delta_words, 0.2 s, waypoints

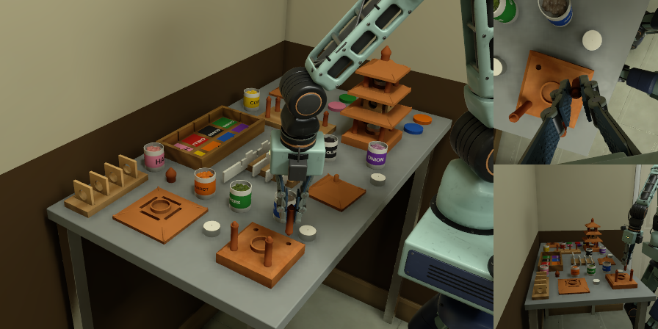R 110 639 910, 2 98 18, 100 -1 -2, 15. Base. Camera 748, 2 51 86, 100 -4 0

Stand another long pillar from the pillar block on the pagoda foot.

R down 16 tipaway 0 close 4 B500500500
